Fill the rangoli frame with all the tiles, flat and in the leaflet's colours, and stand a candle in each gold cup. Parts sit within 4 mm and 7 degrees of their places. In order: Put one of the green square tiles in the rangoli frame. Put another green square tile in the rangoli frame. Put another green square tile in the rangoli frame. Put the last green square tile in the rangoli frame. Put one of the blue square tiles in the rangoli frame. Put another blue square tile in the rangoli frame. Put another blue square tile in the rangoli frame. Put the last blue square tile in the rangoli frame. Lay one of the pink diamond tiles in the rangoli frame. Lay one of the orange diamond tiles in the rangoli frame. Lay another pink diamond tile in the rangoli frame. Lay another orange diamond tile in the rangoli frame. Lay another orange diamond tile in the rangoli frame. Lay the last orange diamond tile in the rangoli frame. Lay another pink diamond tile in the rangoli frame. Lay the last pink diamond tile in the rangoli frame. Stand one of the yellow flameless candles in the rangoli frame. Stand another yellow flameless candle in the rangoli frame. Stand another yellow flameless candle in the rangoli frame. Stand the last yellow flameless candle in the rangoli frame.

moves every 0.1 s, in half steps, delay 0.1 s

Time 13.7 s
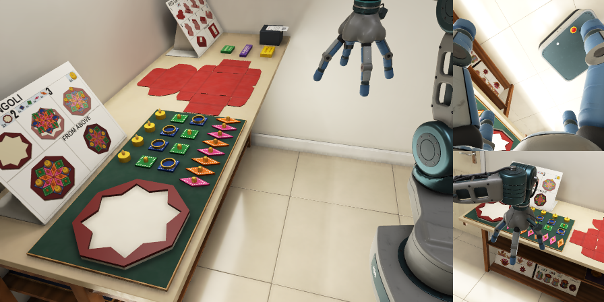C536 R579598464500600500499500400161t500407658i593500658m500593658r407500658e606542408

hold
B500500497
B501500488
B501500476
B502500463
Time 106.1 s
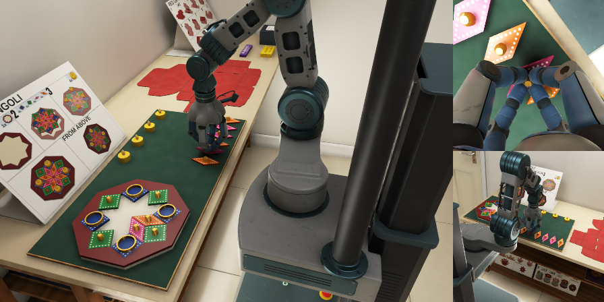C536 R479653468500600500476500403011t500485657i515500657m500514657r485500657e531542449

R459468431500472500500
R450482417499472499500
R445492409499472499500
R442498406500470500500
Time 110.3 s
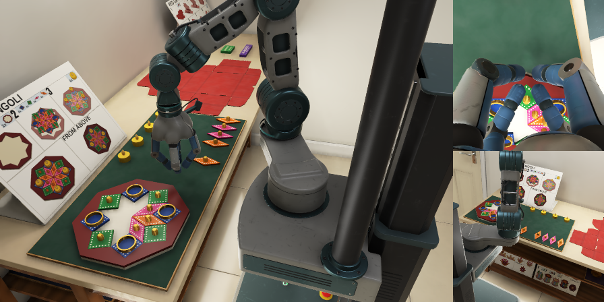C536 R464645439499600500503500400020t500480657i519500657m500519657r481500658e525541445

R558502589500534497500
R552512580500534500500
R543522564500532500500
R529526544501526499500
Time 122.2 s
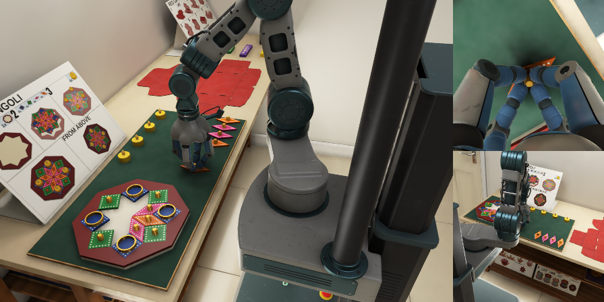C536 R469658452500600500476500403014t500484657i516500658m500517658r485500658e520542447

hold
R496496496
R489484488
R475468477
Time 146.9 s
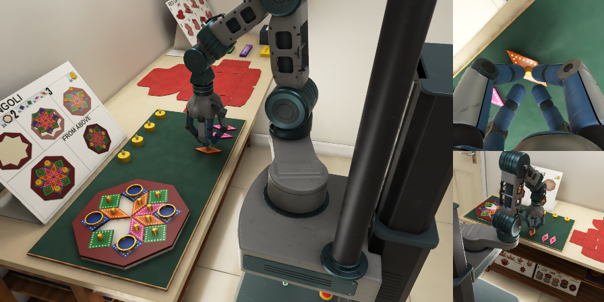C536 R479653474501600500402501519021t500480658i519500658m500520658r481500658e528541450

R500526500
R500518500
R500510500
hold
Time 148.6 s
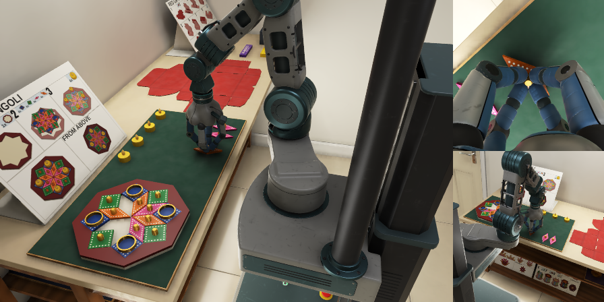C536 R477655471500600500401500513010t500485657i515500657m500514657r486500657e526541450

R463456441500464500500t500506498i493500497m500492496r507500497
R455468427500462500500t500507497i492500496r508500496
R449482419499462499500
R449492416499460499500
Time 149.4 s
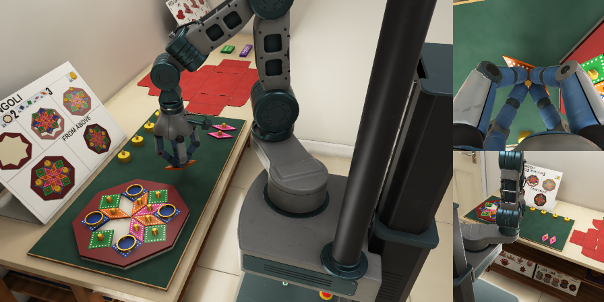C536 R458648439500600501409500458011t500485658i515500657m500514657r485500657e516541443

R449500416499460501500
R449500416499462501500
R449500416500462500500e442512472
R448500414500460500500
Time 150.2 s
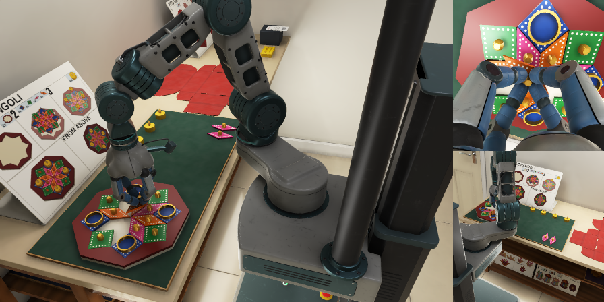C536 R436648402500600500447500415011t500485658i515500657m500514657r485500657e492545429

R459508434500462500500m500493496r507500497
R467518449500466500500t500506497i492500496m500492496r508500496
R481524466499476501500t500507497m500491496
R490524484499486501500
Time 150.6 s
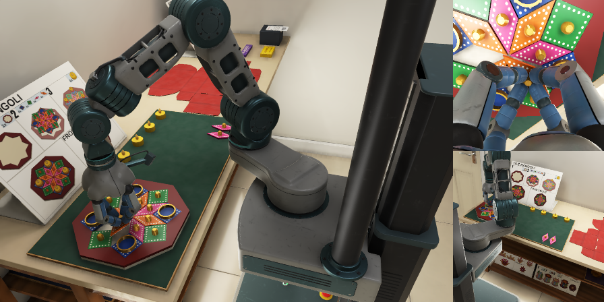C536 R430650392501600500467500406010t500485658i515500657m500514657r486500657e484547422

R497518494t500506497
R499508499
hold
hold
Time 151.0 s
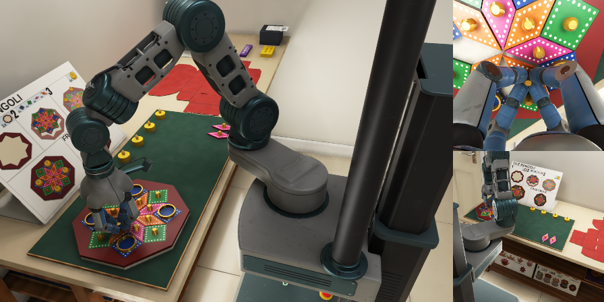C536 R429653390500600500471500404010t500485658i515500657m500514657r486500657e481549420

hold
R500506500
R501512499
R501512499
R500508500
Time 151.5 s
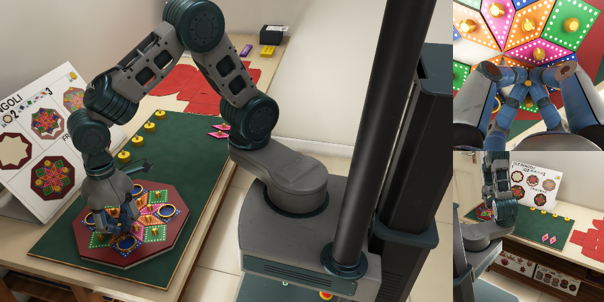C536 R429655390500600500471500404010t500485658i515500657m500514657r486500657e481549420

R500504500
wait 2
R500500500t500505498i494500497m500494497r506500497
R500502500t500502499i498500499m500498499r502500499
Rt500499500i501500500m500501500r499500500
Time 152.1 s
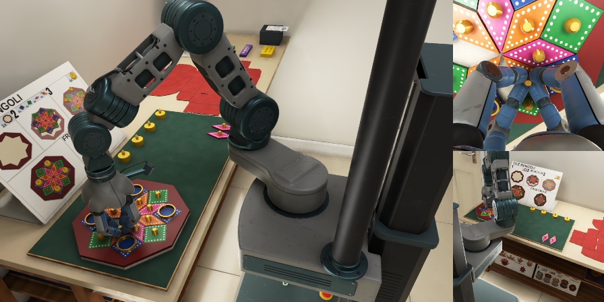C536 R429656390500600500471500404010t500485658i515500657m500514657r486500657e480549420

R500498500t500497500i503500500m500503500r497500500
R500488503t500496500i504500500m500503500r496500500
R504478507i503500500r497500500
R514466523t500499500i501500500m500503500
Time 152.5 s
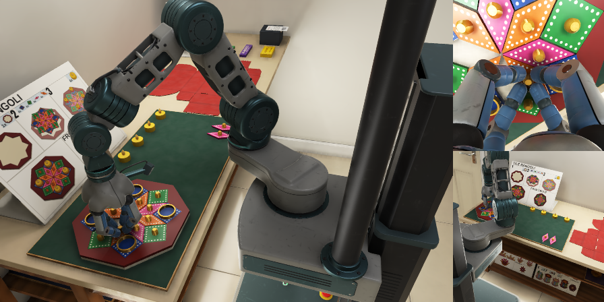C536 R429655390500600500471500404016t500482658i518500657m500517658r483500657e481549420

R522460540
R536468563
R547482580i501500500
R554492593
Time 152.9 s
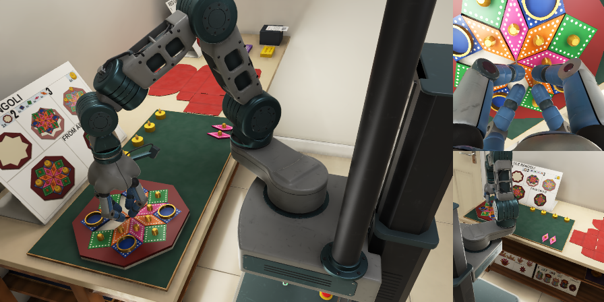C536 R435648401500600500471500404020t500481658i519500657m500519658r481500657e492545429

R556496599
R556500601
R556500601
R558500600
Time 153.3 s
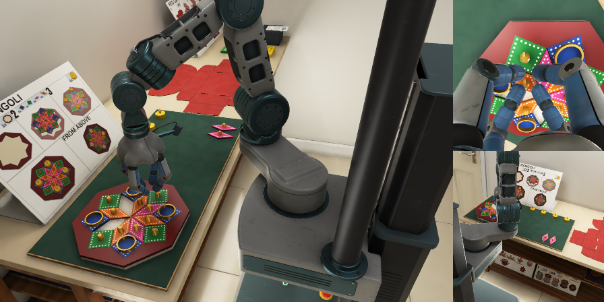C536 R445647419500600500471499404020t500481658i520500657m500519658r481500657e503542437

R558500600
R558500600
R556500601
R556500601
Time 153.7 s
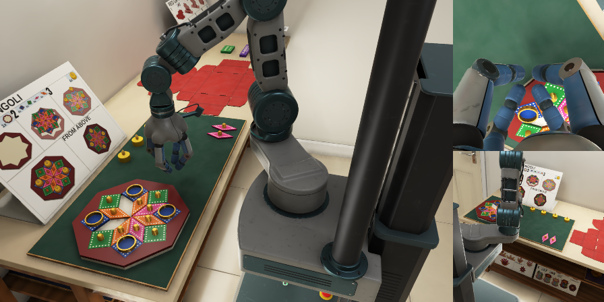C536 R457647440500600499471499404020t500481658i520500657m500519658r481500657e517541444

R559500601
R558500600
R558500600
R556500601e531502520
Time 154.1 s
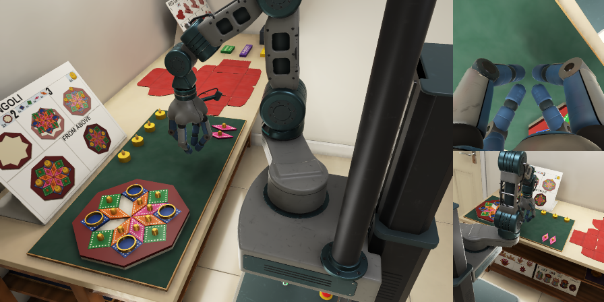C536 R470647464500600499471499404020t500481658i520500657m500519658r481500657e528541448

R558500600
R555500594
R548500587
R538504571
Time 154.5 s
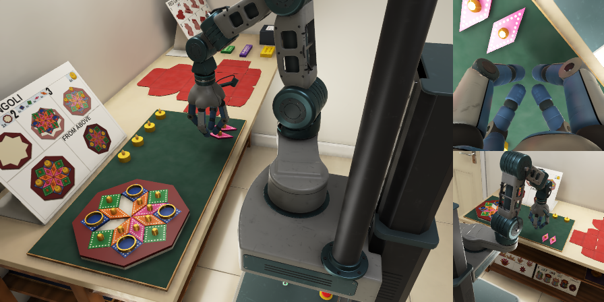C536 R482647485500600499471499404020t500481658i520500657m500519658r481500657e532542453

R530510551
R516514529
R507514513
R501508504
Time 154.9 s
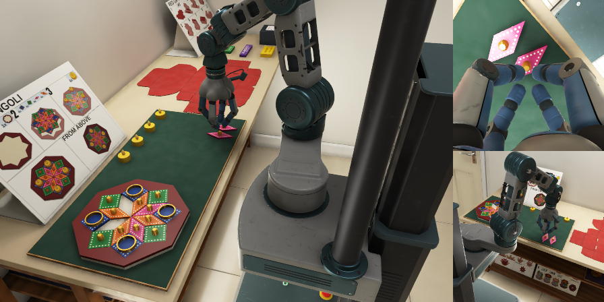C536 R487649494500600500471500404020t500481658i520500657m500519658r481500657e532543456

hold
hold
R499500499500498500500
hold
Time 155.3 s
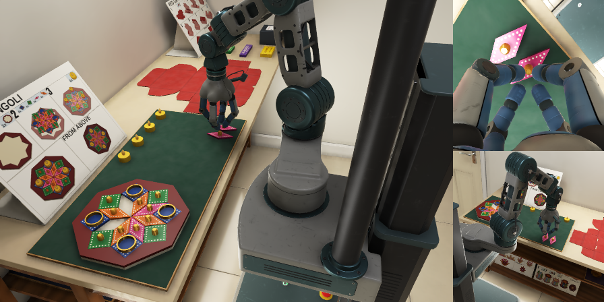C536 R488650495500600500471500404020t500481658i520500657m500519658r481500657e532543456

R500500500
hold
R500506500
R500518500
R500528500
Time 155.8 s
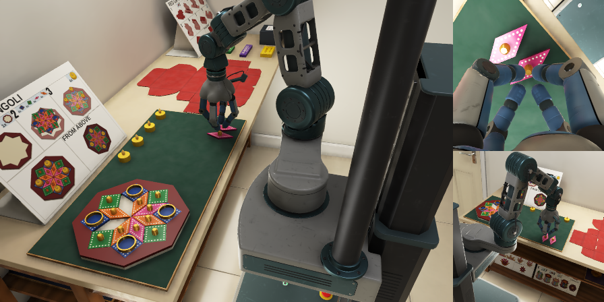C536 R487652495500600500471500404020t500481658i520500657m500519658r481500657e531543457

R500532500
R500530500
R500524500
R501514499
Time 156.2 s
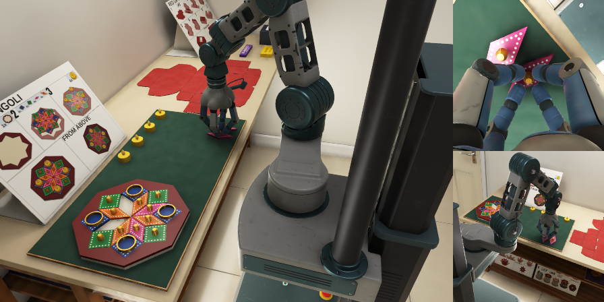C536 R487657495500600500472500404020t500481658i520500657m500519658r481500657e528544459

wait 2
Rr499500501
hold
Rt500506500i496500501m500495500r504500501
Rr505500500
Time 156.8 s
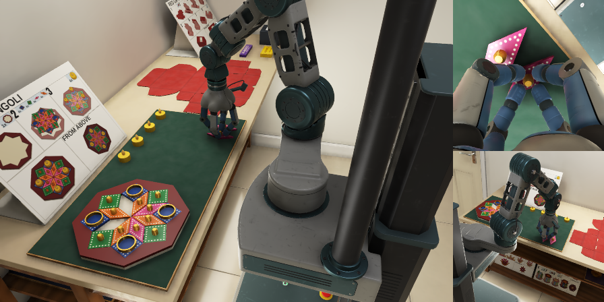C536 R488658495500600500472500404019t500481658i519500657m500519658r482500658e528544459

R500502500t500501499i495500500m500495500r505500500
Ri494500499m500499499r506500499
Rt500503498i498500499m500497498r502500499
Rt500508498i494500497m500493497r506500497
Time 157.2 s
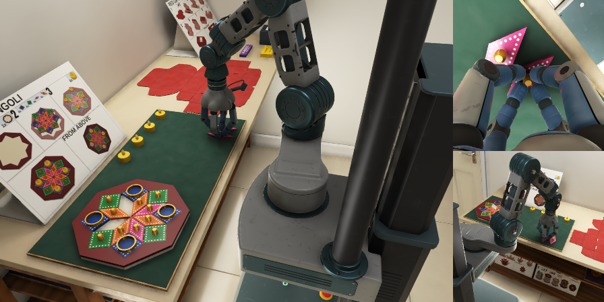C536 R487658495500600500472500404016t500482657i516500658m500517658r485500658e528544459

Rt500509497i490500495m500489495r510500495
Ri490500495r510500495
R499500499i490500495r510500495
R494490491500498500500
R486478480500494500500
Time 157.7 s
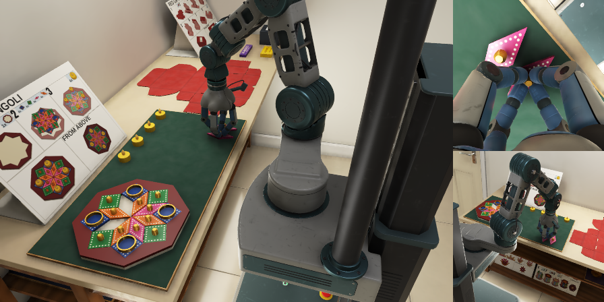C536 R487658494500600500472500404010t500485657i515500658m500515657r486500658e528544459

R474462461500488500500
R463456444500482500500
R449462424500480500500
R441474413500480500500
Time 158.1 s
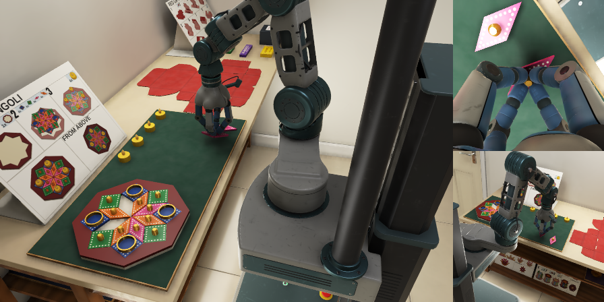C536 R481650485500600500481500402010t500485657i515500658m500515657r486500658e530542452

R435488407499480499500
R437496406499480499500
R435500404500480500500
R435500404499480501500
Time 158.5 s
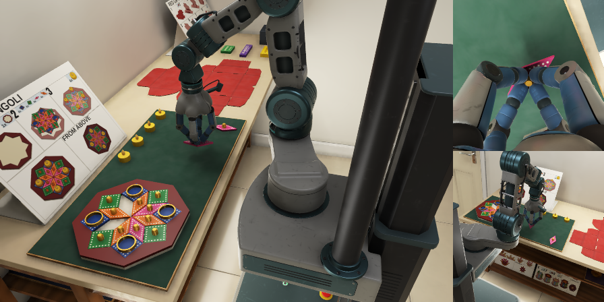C536 R468648465500600501496501400010t500485657i515500658m500515657r486500658e524541448

R437500406497480500500
R437500406499480499500
R435500404500480500500
R435500404499480501500
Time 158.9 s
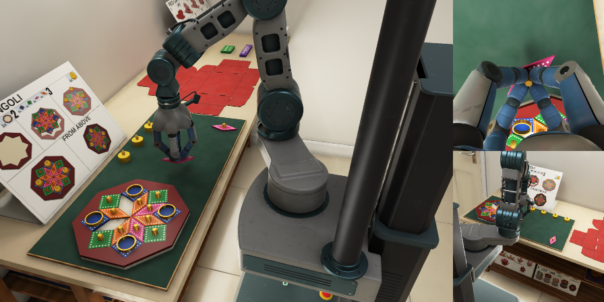C536 R455648445501600500510500401010t500485657i515500658m500515657r486500658e512542444

R435500407499480501500
R435500407499482501500e438514471
R435500404499480501500
R437500406500480500500
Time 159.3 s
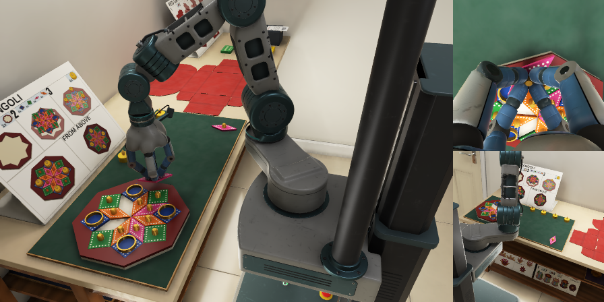C536 R441648425500600500524500403010t500485657i515500658m500515657r486500658e498544437

R437500406500480500500
R438500410499480501500
R445500420499480501500
R454502433500482503500
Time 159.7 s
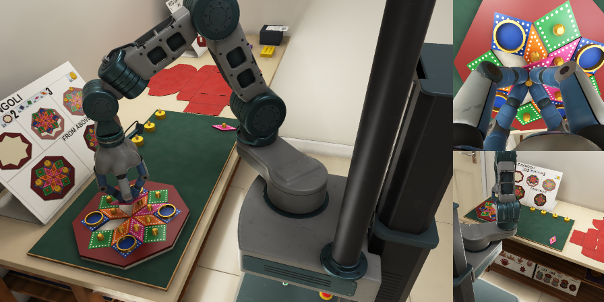C536 R429648408501600500537500407010t500485657i515500658m500515657r486500658e488547430

R468512453500486503500
R482522473499490501500
R492526489
R497522497
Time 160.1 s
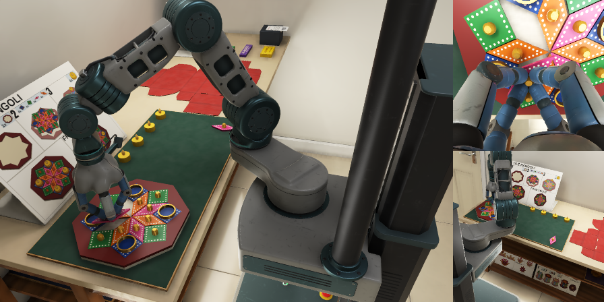C536 R422651397500600500547500412010t500485657i515500658m500515657r486500658e478550422

R500512500
hold
hold
hold
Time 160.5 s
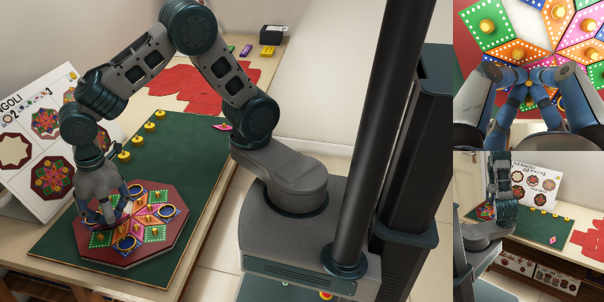C536 R422653396500600500547500412010t500485657i515500658m500515657r486500658e478551422

R501506499
R501510499
R500512500
R500508500
R500504500
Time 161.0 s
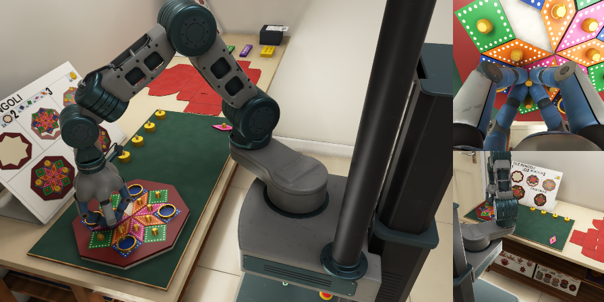C536 R422655396500600500547500412010t500485657i515500658m500515657r486500658e477551422

hold
hold
R500502500t500504499i495500498m500496499r505500498
Rt500501500i501500500m500501500r501500500
Rt500498500i502500500m500502500r498500500
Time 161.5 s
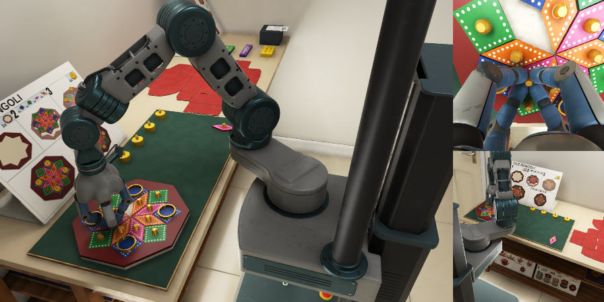C536 R422656396500600500547500412011t500485658i515500658m500515657r485500658e477551422

R500498500t500496500i504500500m500504500r496500500
R500490503
R504476507t500498500m500501500r497500500
R512464521500506500500t500499500m500501500
R525460537500512500500
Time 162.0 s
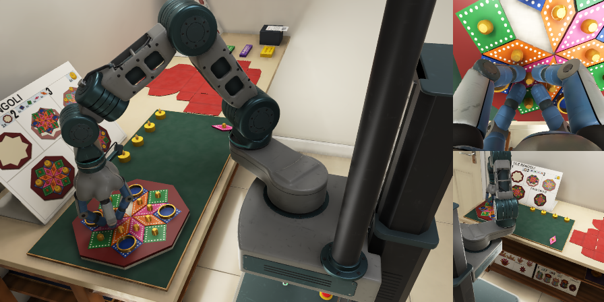C536 R422654397500600500547500412018t500481658i519500658m500519657r482500658e478550422

R539470560500516500500
R550482577501518499500
R556492590501518499500
R559496593500518500500
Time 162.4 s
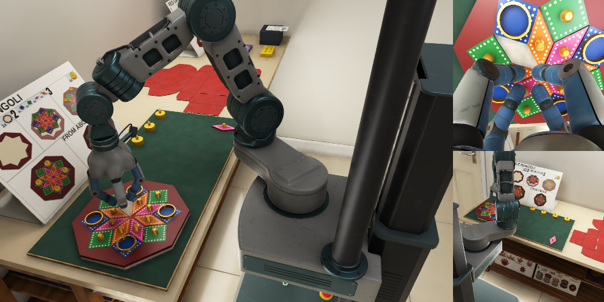C536 R431647411500600500536500407019t500481658i520500658m500519657r481500658e492545433

R562500596500518500500
R563500597501518499500
R562500596500518497500
R561500597500518497500
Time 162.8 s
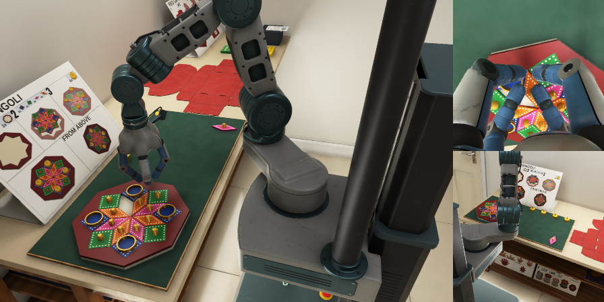C536 R444647431499600500523500403019t500481658i520500658m500519657r481500658e506543441

R561500597500518500500
R562500596500518500500
R562500596501518499500
R561500597501518499500
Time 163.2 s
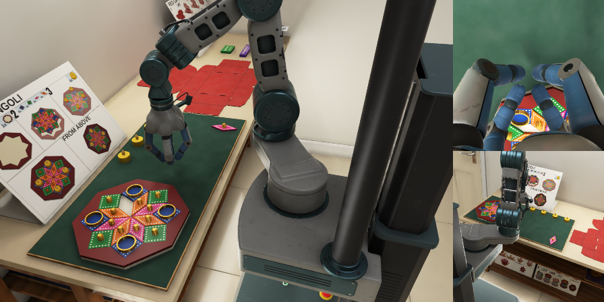C536 R457647452499600499510499401019t500481658i520500658m500519657r481500658e518542446

R561500597501520499500e545502523
R562500596500520500500
R562500596500518500500
R559500596501518499500
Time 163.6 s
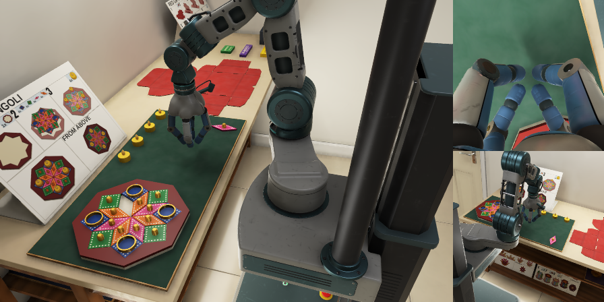C536 R470647472500600499496499400019t500481658i520500658m500519657r481500658e527542451

R559500596501518499500
R562500596501518501500
R558500592501518501500
R554500584501518499500
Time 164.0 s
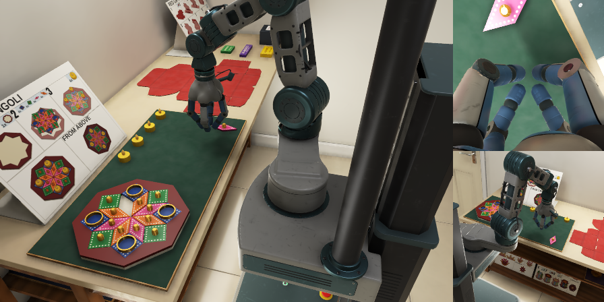C536 R482647493499600499483499401019t500481658i520500658m500519657r481500658e531543456

R543504567501516499500
R532510547501514499500
R518514527501510499500
R507514513
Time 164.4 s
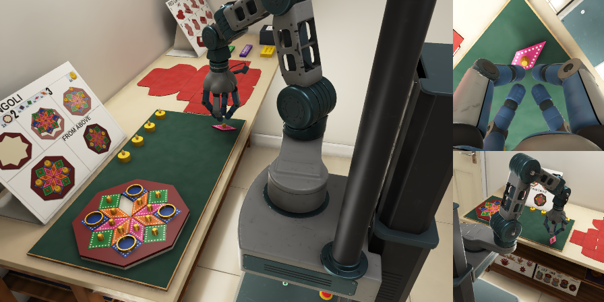C536 R490648505500600499473499404019t500481658i520500658m500519657r481500658e531544460

R501508504501502501500
hold
hold
hold
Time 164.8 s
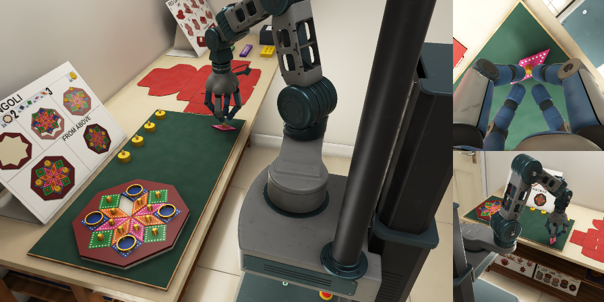C536 R491650507500600500471500404019t500481658i520500658m500519657r481500658e531544461

R499512499
R499524499
R499534499
R499534499
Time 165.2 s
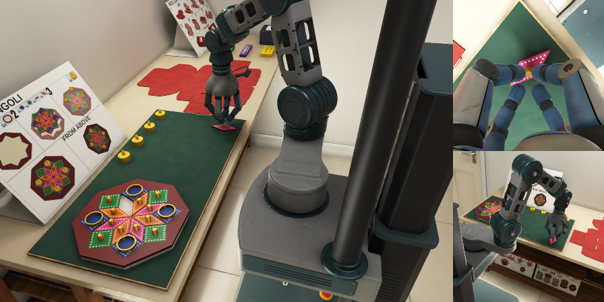C536 R491653506500600500471500404019t500481658i520500658m500519657r481500658e529545463

R500526500
R500518500
R500510500
hold
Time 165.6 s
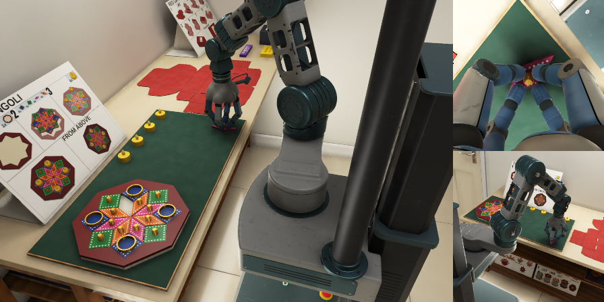C536 R491658506500600500471500404019t500481658i520500658m500519657r481500658e527546465

Rt500499500
hold
Rr499500499
Rt500505500i495500500m500495500r506500500
Rr505500500
Rt500501500i495500500m500495500r505500500
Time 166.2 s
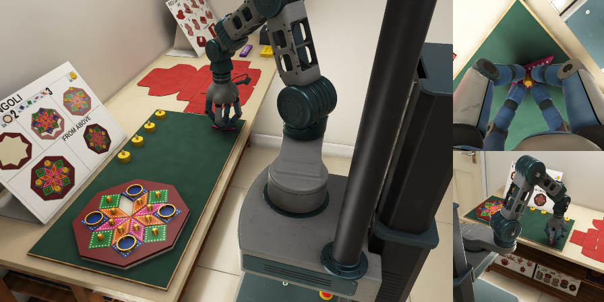C536 R491658506500600500471500404016t500482659i517500658m500516658r484500658e527546465

Rt500500499i499500500m500499500r503500500
Rt500506497i495500497m500495497r505500497
Rt500510496i491500495m500491495r509500495
R497496494i490500495m500491495r509500495
R492484486499504499500
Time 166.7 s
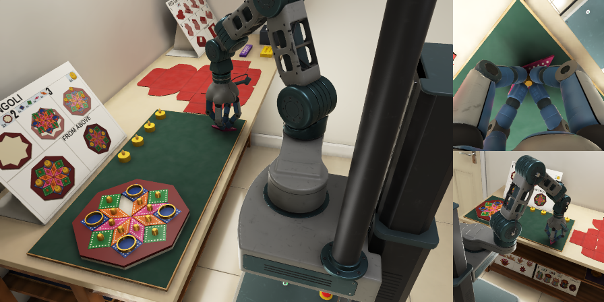C536 R491658506500600500471500404011t500485657i516500657m500515657r486500657e527546465

R479470470500510500500t500505498
R465458453500516500500
R453456434500520500500
R443466418499522499500
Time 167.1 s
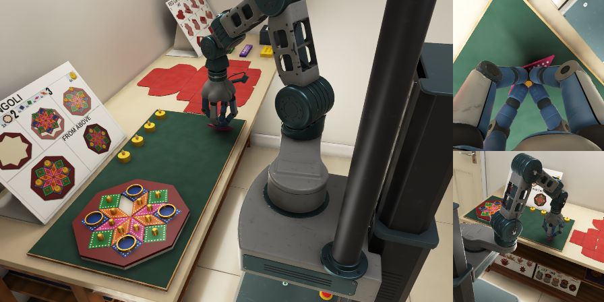C536 R487653500500600500465500406010t500485657i515500657m500515657r486500657e528544460

R436482408499520499500
R434494406500520500500
R432498404500522500500
R432500404497522500500
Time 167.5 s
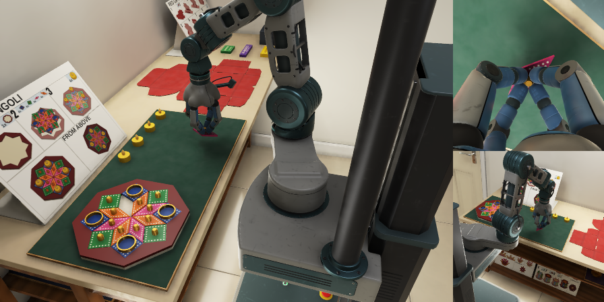C536 R473648479500600501449501414010t500485657i515500657m500515657r486500657e524542451

R432500404497520500500
R435500404500520500500
R435500404500522500500e458504485
R434500406499522501500
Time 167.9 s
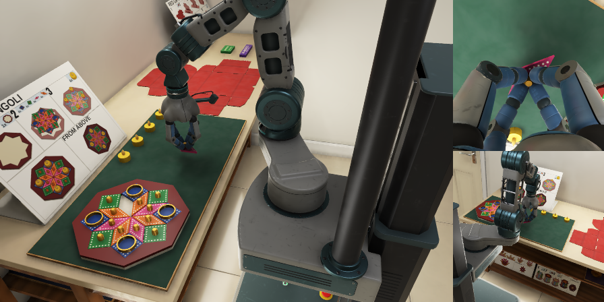C536 R460648462500600501438501422010t500485657i515500657m500515657r486500657e518541447

R435500407499522501500
R432500404499520501500
R432500404499520501500
R434500406499522501500
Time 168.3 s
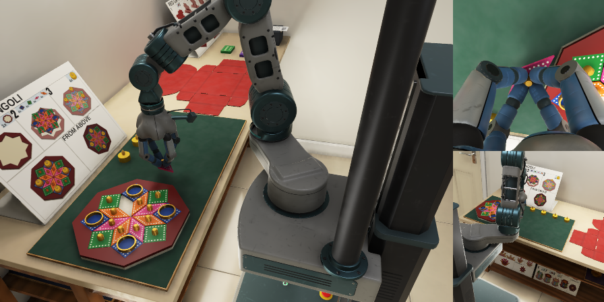C536 R446648441500600501426501433010t500485657i515500657m500515657r486500657e506543443

R436500408500522500500
R438500413500520500500
R448506426499520501500
R460518441499518501500
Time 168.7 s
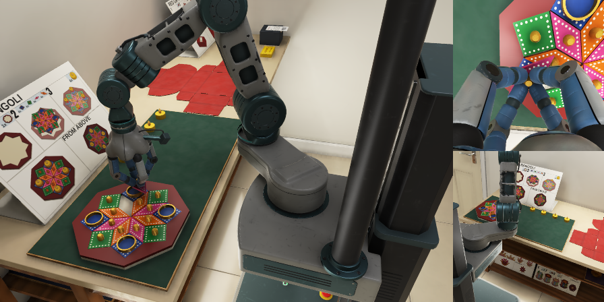C536 R431648420500600501416501446010t500485657i515500657m500515657r486500657e489545433

R475524463499514501500
R486524483
R494518494499502501500
Rt500506497i491501496r509501496
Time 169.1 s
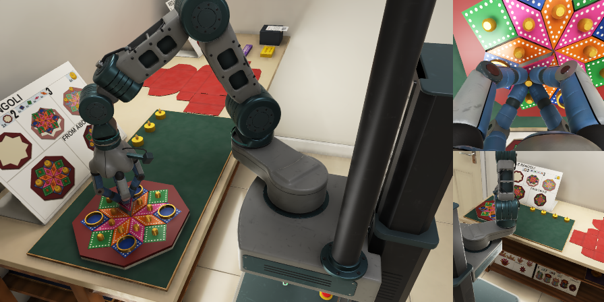C536 R427653413500600500411500454010t500485657i515500657m500515657r486500657e483547430

Ri491501496r509501496
Ri491501496r509501496
Ri491501496r508501496
Ri491502495r508502495
